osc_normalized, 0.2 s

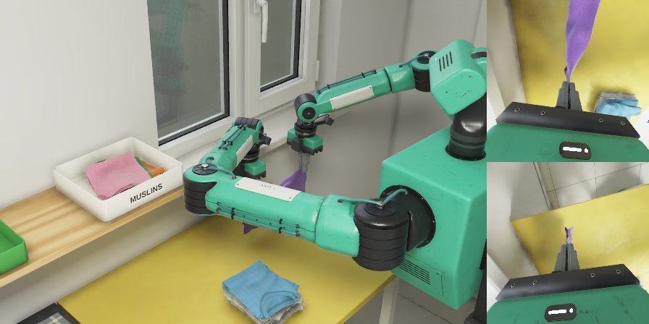R 655 -172 949, 0 0 -100, -100 -1 0, 2. L 658 67 950, 0 1 -100, -100 0 0, 2. Base. Camera -458 1077 1907, 65 -58 -49, -67 -75 0

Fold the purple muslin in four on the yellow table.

[0.000, 0.000, 0.000, 0.000, 0.000, 0.000, 1.00, 0.000, 0.000, 0.000, 0.000, 0.000, 0.000, 0.90, 0.000, 0.000, 0.000]
